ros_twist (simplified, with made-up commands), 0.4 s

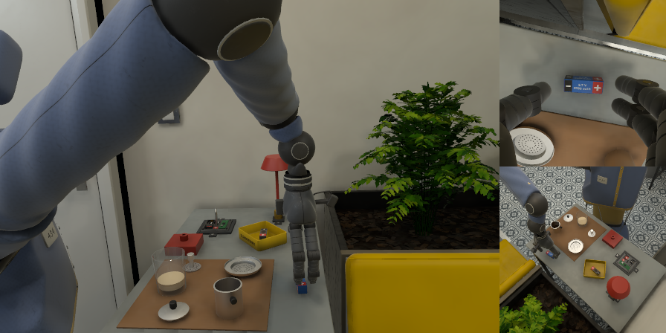R 666 -245 878, 1 0 -100, -33 -94 -1, 76, tips 0 -50 177, 15 48 178, -15 48 178. Base. Camera 297 -928 1279, 35 91 -22, 93 -37 -6

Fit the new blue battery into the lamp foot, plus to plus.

twist: {linear: {x: -0.004, y: 0.003, z: -0.038}, angular: {x: 0.00, y: 0.00, z: 0.00}}
gripper: {position: 0.076}
thumb: {thumb_x: 0.000, thumb_y: 0.000, thumb_z: 0.000}
index: {index_x: 0.000, index_y: 0.000, index_z: 0.000}
middle: {middle_x: 0.000, middle_y: 0.000, middle_z: 0.000}
cmd_vel: {linear: {x: 0.000, y: 0.000}, angular: {z: 0.000}}
